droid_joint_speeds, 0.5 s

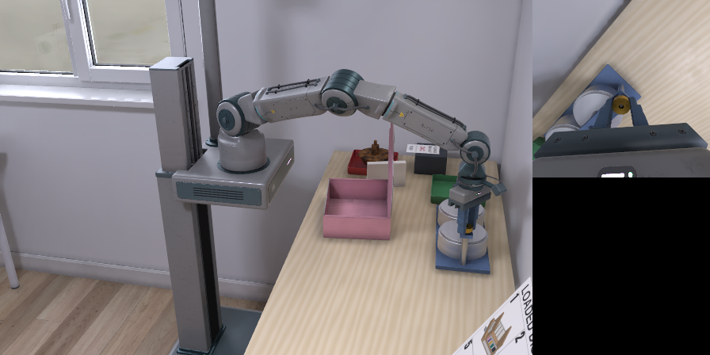R joints 25 66 27 54 -28 65 -142, 725 -168 131, 0 -1 -100, -63 -78 1, 29. Torso joints 598. Base. Camera 634 -1629 958, -27 86 -43, 96 27 -5

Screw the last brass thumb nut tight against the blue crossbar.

[-0.15, -0.05, -0.35, -0.01, 0.36, -0.05, 1.71, 0.84, 0.000, 0.000, 0.000, 0.000]
